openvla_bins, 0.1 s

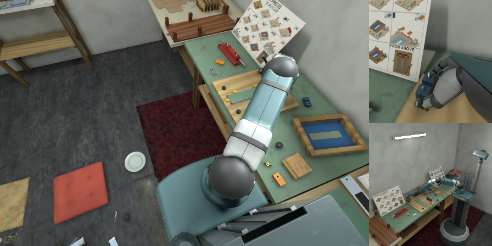R 491 -326 1052, -21 -13 97, 94 -29 17, 43, tips 15 7 124, 15 85 126, 6 44 66. Base. Camera 766, 0 -50 -87

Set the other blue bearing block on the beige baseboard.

128 128 128 128 128 128 113 128 128 128 128 128 128 128 128 130 128 128 128
